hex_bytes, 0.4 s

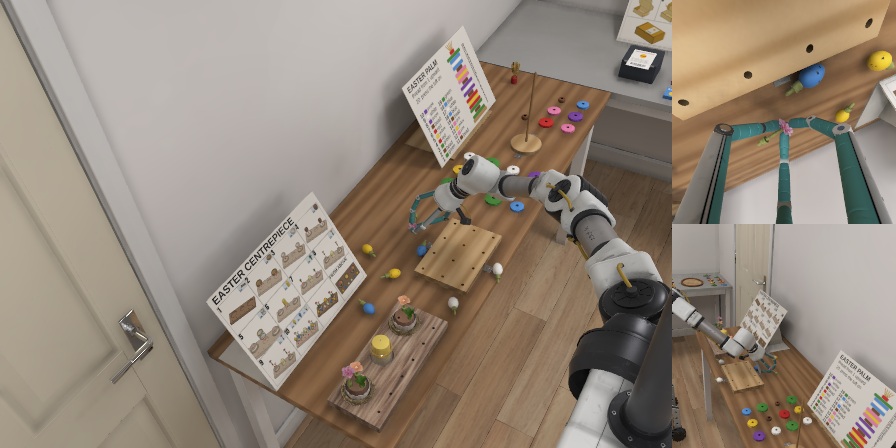R 96 1351 1326, -56 80 20, -83 -54 -17, 13, tips 0 -12 199, 14 7 199, -9 6 199. Base. Camera 1388, -7 70 71, 100 10 0

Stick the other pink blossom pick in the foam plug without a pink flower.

80D7CE84F800800800FFF8008008008008008007F4807808800800800
